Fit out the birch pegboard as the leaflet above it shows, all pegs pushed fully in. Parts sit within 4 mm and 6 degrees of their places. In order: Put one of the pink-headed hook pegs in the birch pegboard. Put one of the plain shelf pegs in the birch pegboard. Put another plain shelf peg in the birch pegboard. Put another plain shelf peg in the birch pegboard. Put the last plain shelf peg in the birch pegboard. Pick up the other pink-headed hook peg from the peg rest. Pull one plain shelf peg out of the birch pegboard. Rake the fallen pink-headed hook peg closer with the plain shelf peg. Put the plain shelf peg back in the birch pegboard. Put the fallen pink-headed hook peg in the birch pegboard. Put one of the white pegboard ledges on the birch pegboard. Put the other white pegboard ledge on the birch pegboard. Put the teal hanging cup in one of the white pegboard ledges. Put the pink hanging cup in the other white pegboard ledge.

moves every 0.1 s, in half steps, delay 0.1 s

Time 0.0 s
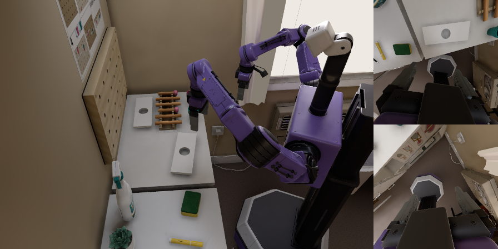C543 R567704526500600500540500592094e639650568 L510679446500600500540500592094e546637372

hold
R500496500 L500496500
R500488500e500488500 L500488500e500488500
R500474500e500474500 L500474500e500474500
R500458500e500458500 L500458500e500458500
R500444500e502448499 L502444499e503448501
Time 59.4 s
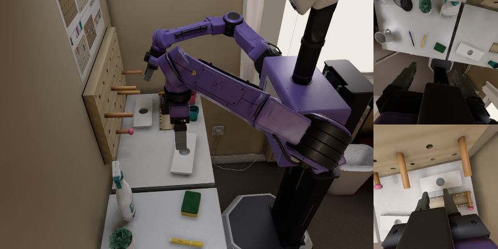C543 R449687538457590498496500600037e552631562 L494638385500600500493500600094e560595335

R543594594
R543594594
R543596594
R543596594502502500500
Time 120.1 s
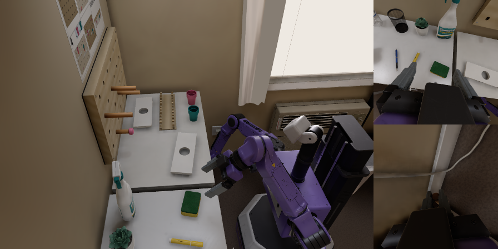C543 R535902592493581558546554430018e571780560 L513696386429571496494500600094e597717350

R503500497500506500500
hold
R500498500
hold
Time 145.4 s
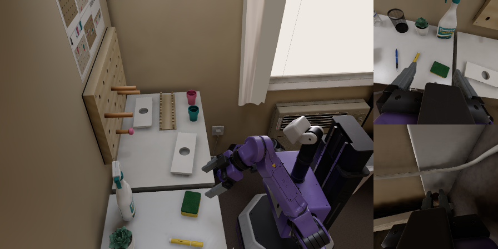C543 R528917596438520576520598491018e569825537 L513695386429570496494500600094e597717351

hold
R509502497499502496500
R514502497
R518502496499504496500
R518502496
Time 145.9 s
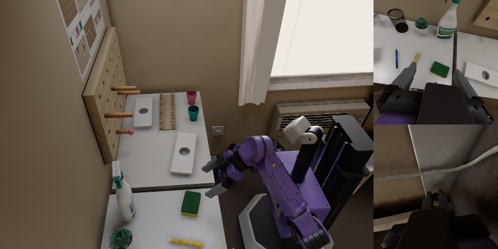C543 R529917596438520576520598490018e568824537 L513695386429570496494500600094e597717351

R518502496
R520500497499504496500
R520502497
R518502496497506497500
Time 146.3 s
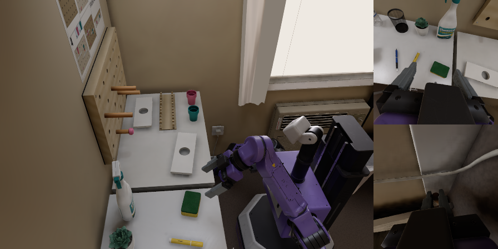C543 R532917596439520577519598490018e568824537 L513695386429570496494500600094e597717351

R518504493499508499500
R516506490497512500500
R516508490497512500500
R517508489494512500500
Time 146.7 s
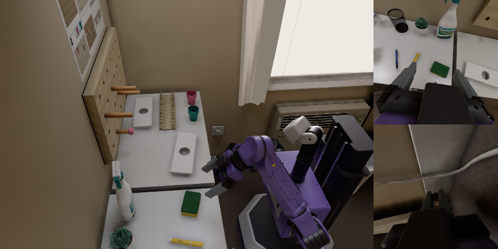C543 R534917595443520580517598488018e567823537 L513695386429571496494500600094e597717351

R516508490494512500500
R514506489496510499500
R510506493497508497500
hold
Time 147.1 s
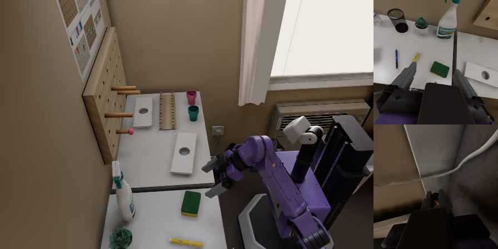C543 R537917593448520583514598485018e567823536 L513695386429571496494500600094e597717351

hold
R501504499
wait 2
R504506496496504499500
R506508492494508500500
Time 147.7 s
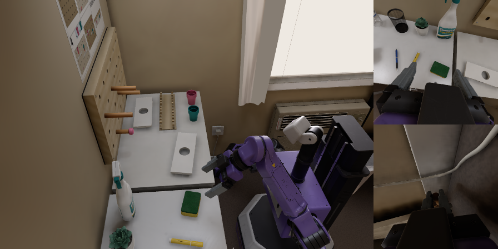C543 R537917593448520583514598485018e567823536 L513695386429570496494500600094e597717351

R509510489493512501500
R510510487493512501500
R511510486493514501500
R511510486493514501500
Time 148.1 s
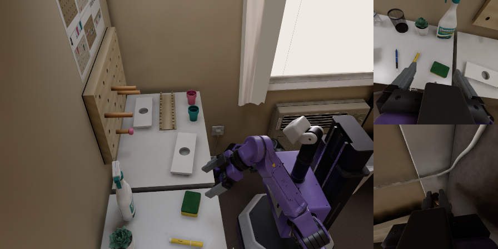C543 R538918591452521585511598482018e567823536 L513695386429571496494500600094e597717351

R509510486494514503500
R507510487494512503500
hold
hold
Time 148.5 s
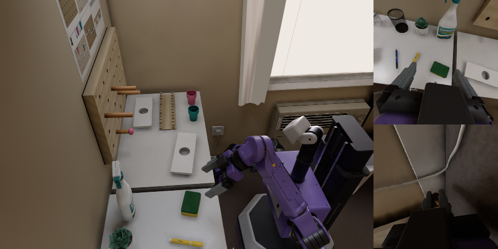C543 R540920589459522589505597478018e567824535 L513695386429571496494500600094e597717351

hold
hold
R501504496497502497500
R503506494496506499500
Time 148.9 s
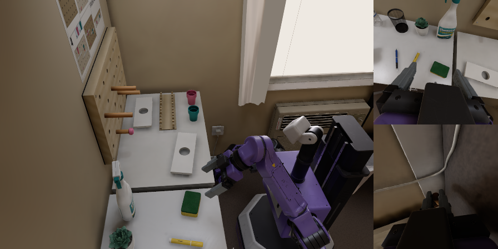C543 R540920589460522589505597478018e567824535 L513695386429571496494500600094e597717351

R504508493494508500500
R504508493496508501500
R503508492497508500500
R504508490497508500500
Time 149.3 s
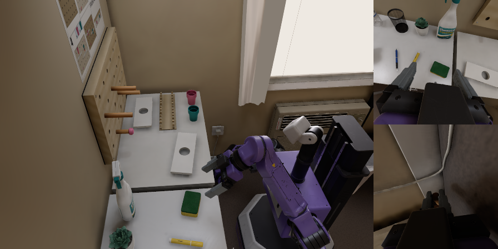C543 R541921588464523590501597476018e567824535 L513695386429571496494500600094e597717351

R504508490496508499500
R504508493496506499500
R503506494
hold
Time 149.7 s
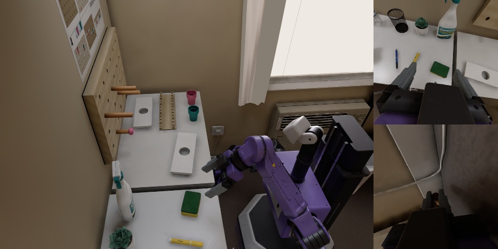C543 R541921586467523592499597475018e567825534 L513695386429571496494500600094e597717351

hold
R499504499499500499500
hold
hold
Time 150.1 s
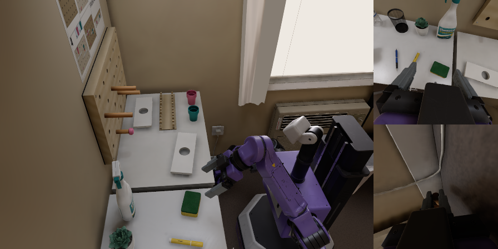C543 R541921586468523592499597475018e567825534 L513695386429571496494500600094e597717351

R499502499
hold
R500502497497500497500
R500504497497502497500
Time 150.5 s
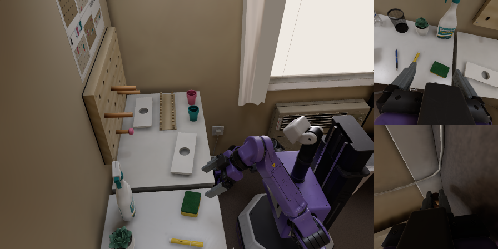C543 R541921586468523592499597475018e567825534 L513695386429571496494500600094e597717351

R501506496
R500506494499504499500
hold
R501506496499504499500
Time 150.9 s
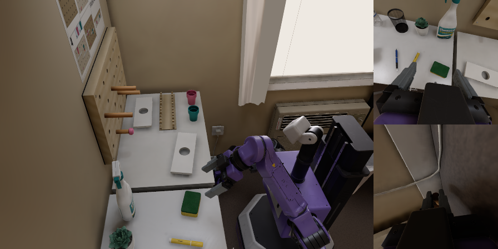C543 R542922586470523592498597475018e567825533 L513695386429571496494500600094e597717351

R503504497
R503504497
R503504497499502499500
R503504497
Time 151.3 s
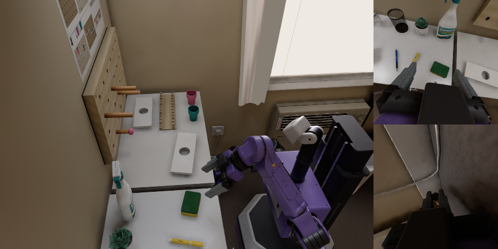C543 R542922585471523593497597475018e567826533 L513695386429571496494500600094e597717351

R504504499499502499500
hold
R503502500
hold
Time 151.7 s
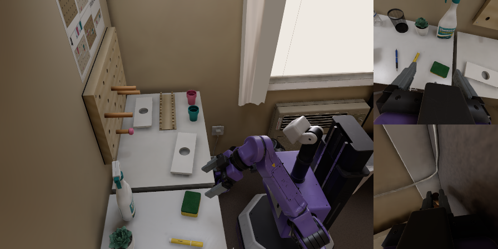C543 R543923585472524593497597474018e567826533 L513695386429571496494500600094e597717351

hold
R506498497
R510496496499502499500
R513492493499502496500
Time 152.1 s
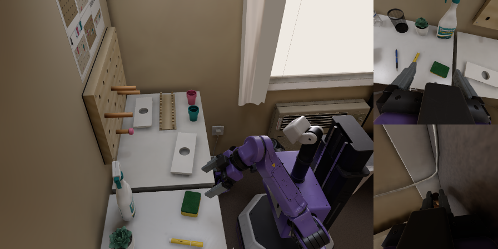C543 R543923584472524593498597474018e567826533 L513696386429571496494500600094e597717351

R513488493499504496500
R509478492499502490500
R504464493499504487500
R500448497499504482500
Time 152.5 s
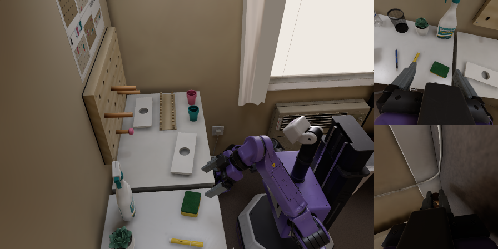C543 R545920583475527593502596473018e564821535 L513696386429571495494500600094e597717351

R497438500497504477500
R496434499497504475500
R496432499499502473500
R494432500499502473500
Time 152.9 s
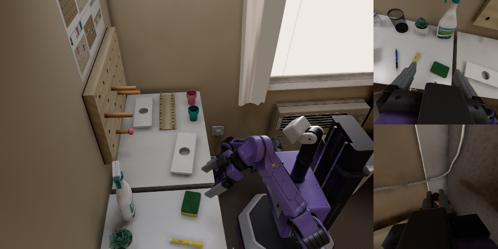C543 R545911583480531593513595471018e560812539 L513695386429571495494500600094e597717351

R494432503499500473500
R491432506497498475500
R491434508499496476500
R489434511499494476500
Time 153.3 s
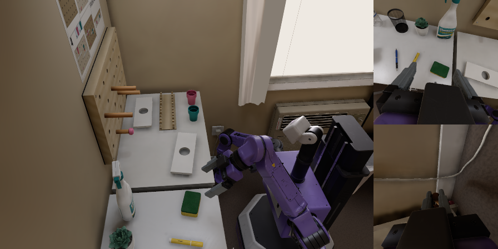C543 R543898583484536592529591470018e558795546 L513696386429571495494500600094e597717351

R487434510497494477500
R489434511496494476500
R489434511497494477500
R490442510499494479500
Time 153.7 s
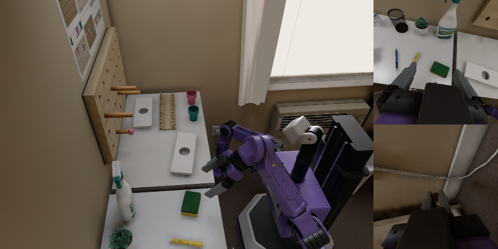C543 R542888585486540591541586469018e559786549 L513696386429571495494500600094e597717351

R491452508499494482500
R496470504
hold
hold
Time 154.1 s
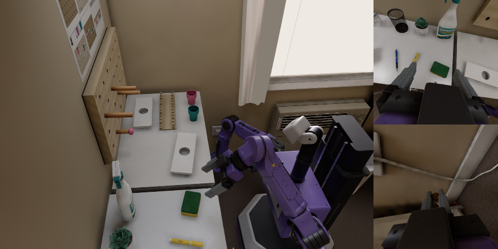C543 R540881586487542590550581469018e561776551 L513695386429571495494500600094e597717351

hold
R494500506500494500500
R487500513500488500500e510500510
R480502522500480500500
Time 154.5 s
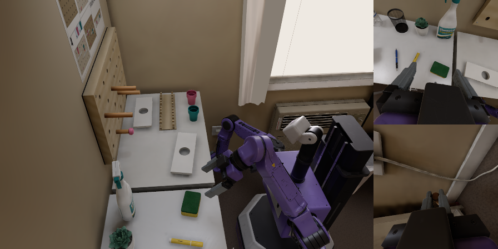C543 R540881586486542590550581470018e561776551 L513696386429571496494500600094e597717351

R476502529500474500500
R471504531500472500500
R469502528500472500500
R470502524500476500500
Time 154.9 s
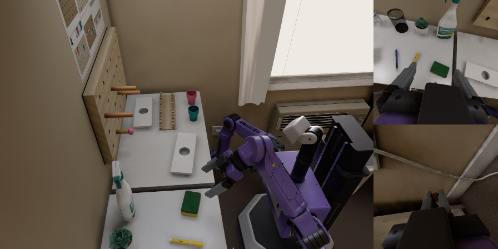C543 R535881591472542586555581479018e564776554 L513695386429571496494500600094e597717351

R471504519500478500500
R477508517500484500500
R483510511500488500500
R489514506
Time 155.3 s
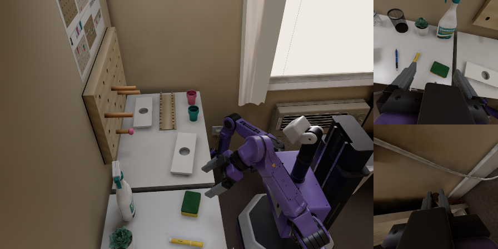C543 R531882594464542583557581484018e565776554 L513695386429571496494500600094e597717351

R496514501499496501500
R499516499
R504514499500500500500
R507510496500504500500
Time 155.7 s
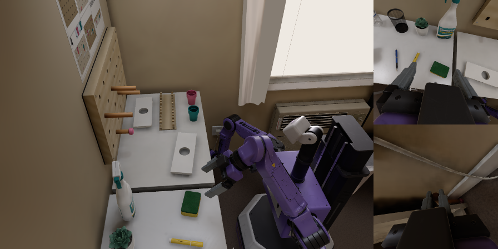C543 R531885595461542582557581485018e564778554 L513695386429571496494500600094e597717351

R511506494500506500500
R513502490500508500500
R516500490500508500500
R516500490500510500500
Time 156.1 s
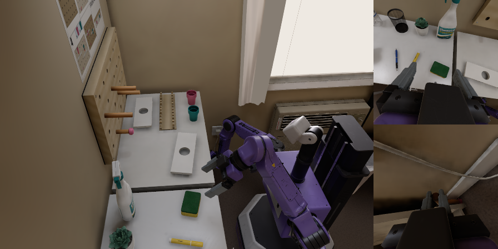C543 R532886593464542583556581483018e564780554 L513695386429571496494500600094e597717351

R516500490500510500500
R516502490500510500500
R516502490500508500500
R516500490500508500500
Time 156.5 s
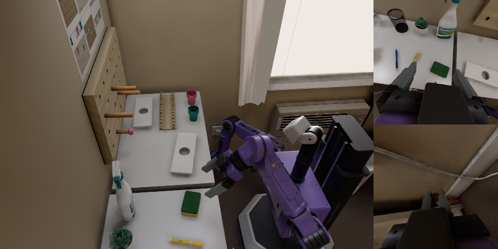C543 R535886592469542585555581480018e563780553 L513696386429571496494500600094e597717351

R514500489500510500500
R513500487500512500500
R511500486500512500500
R511500486500512500500
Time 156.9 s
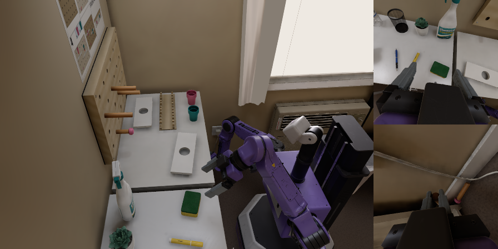C543 R537886590474542587554581477018e563780553 L513696386429571496494500600094e597717351

R511500486500512500500
R511502486500514500500
R511502486500514500500
R510502487500512500500
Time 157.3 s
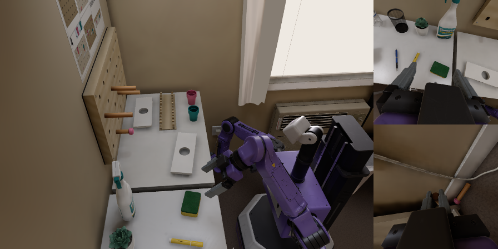C543 R539886587481542589552581473018e561781552 L513695386429571496494500600094e597717351

R509500489500512500500
R507500493
hold
hold
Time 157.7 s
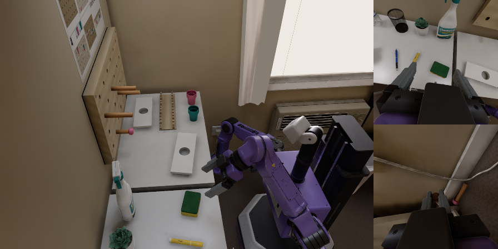C543 R541886586486542589550581470018e561781551 L513696386429571496494500600094e597717351

hold
R501506499499506499500
R503514497497512494500
R506526497493522490500
R507534499492528486500
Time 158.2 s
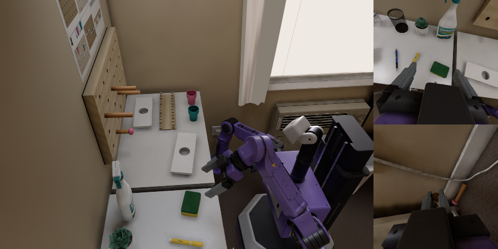C543 R541888586490543590550580467018e561783551 L513695386429571496494500600094e597717351

R509538497489532486500
R510538496489532486500
R507536496489526489500
R504534499492520491500
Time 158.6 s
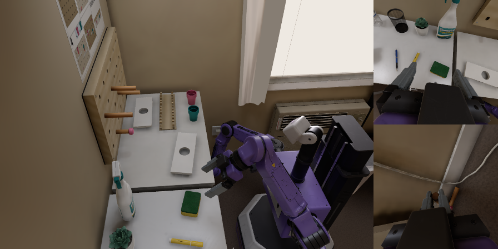C543 R542894585509548587550574454018e560788550 L513695386429571496494500600094e597717351

R500530500
R500526500497506497500
R499524501
R499522501499502499500
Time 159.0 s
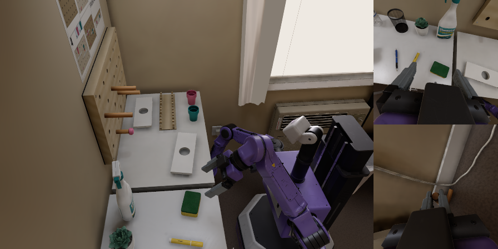C543 R543899585517550585549571449018e560792548 L513695386429571496494500600094e597717351

R499520499
R500518492
R500512486
R502508482
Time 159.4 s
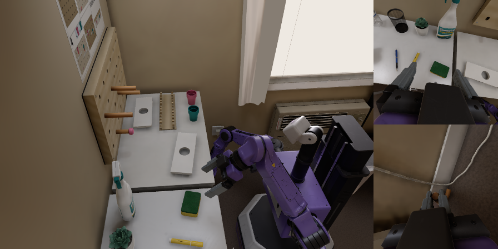C543 R542902585518550584549570448018e559796546 L513695386429571496494500600094e597717351

R502506479
R503508477
R505510476
R506512477
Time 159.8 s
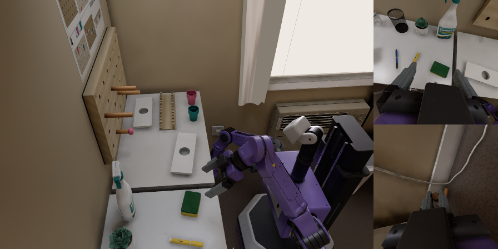C543 R543903582518549585548571449018e558797545 L513695386429570496494500600094e597717351

R507512476
R507512476
R507512476
R509514477
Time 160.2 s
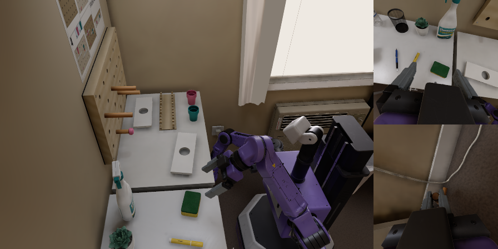C543 R543904578517549586547572449018e557798543 L513695386429570496494500600094e597717351

R509514477494498494500
R510512479
R510512479
R512512480496498496500
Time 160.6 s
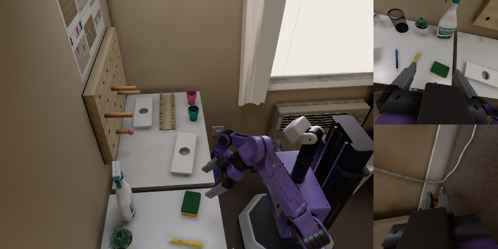C543 R544905574517549586548572450019e556798541 L513696386429570496494500600094e597717351

R512512480
R510504482499496499500
R512500480
R512498480500496500500
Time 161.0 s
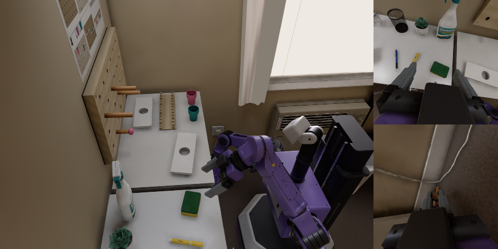C543 R546907571517550585550570449018e556799541 L513696386429571496494500600094e597717351

R513500479500496500500
R512500480500496500500
R514500480500496500500
R513500482500496500500
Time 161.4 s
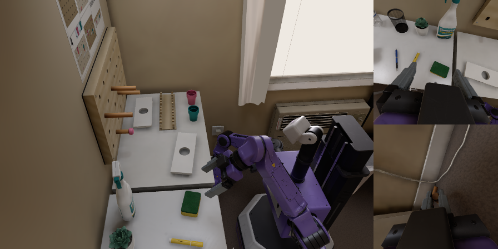C543 R548907568515550585551570450018e555799540 L513695386429571496494500600094e597717351

R513500482500496500500
R513500482500496500500
R513500482500496500500
R514498483500496500500
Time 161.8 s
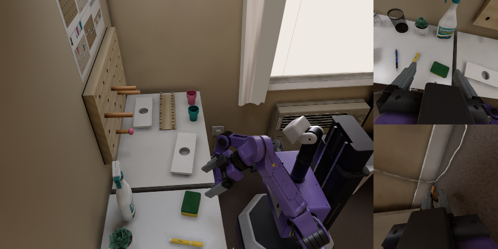C543 R550907565512550585552570451018e555799539 L513695386429571496494500600094e597717351

R510498487
R504500493
hold
hold
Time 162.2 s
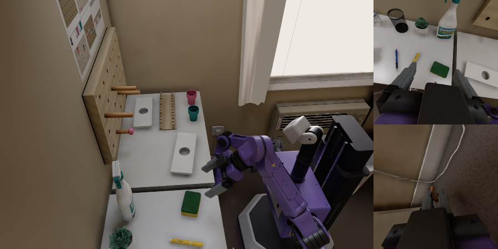C543 R552906562511551586553570452018e554798539 L513695386429571496494500600094e597717351

hold
R494492508499496496500
R487484518497492491500
R476474532495486483500
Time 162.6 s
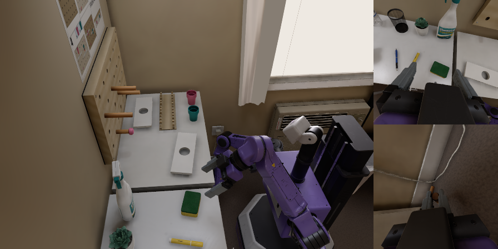C543 R551906563510551585555568453018e554797539 L513696386429571496494500600094e597717351

R468466542495482477500
R464460549493478473500
R461456552493476470500
R460456553493476470500
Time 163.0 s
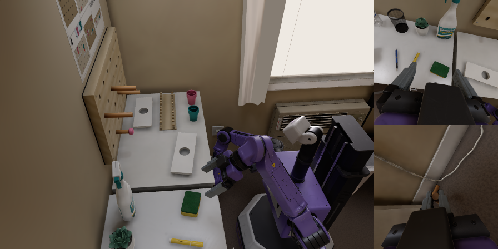C543 R546901570508553585567559456018e555792542 L513696386429571495494500600094e597717351

R460458553493476470500
R463466553493474470500
R465474553493470473500
R468484553495468474500
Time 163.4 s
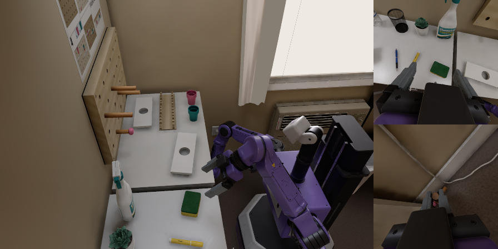C543 R540894578506555583582545465018e557784546 L513696386429571495494500600094e597717351

R471490553493468476500
R473494552493468476500
R473494552493468476500
R471494551495466477500e520488523
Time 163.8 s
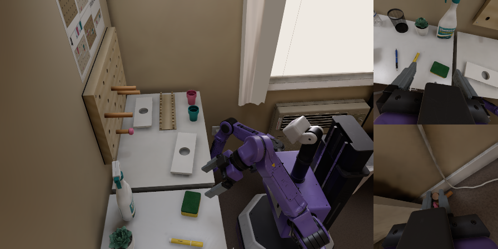C543 R535893587499558581593531479018e559780549 L513696386429571496494500600094e597717351

R473494549495466477500
R477496545495470480500
R480500537495474483500
R486506525496482487500
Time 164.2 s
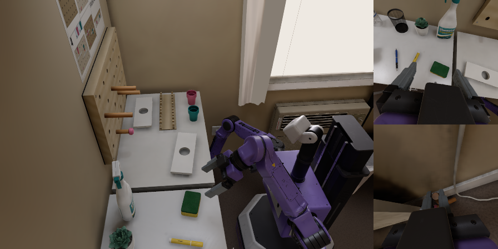C543 R531892595492562578598518496018e562779552 L513696386429571495494500600094e597717350

R490514513
R496520507499494496500
R499522501
R499522501499496499500
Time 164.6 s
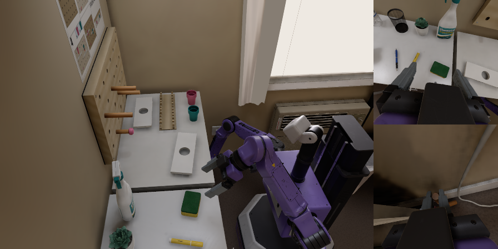C543 R530894598490563577599513503018e563780553 L513696386429571496494500600094e597717350

R499522499
R499522499499496499500
R499518496
R497512489499498496500
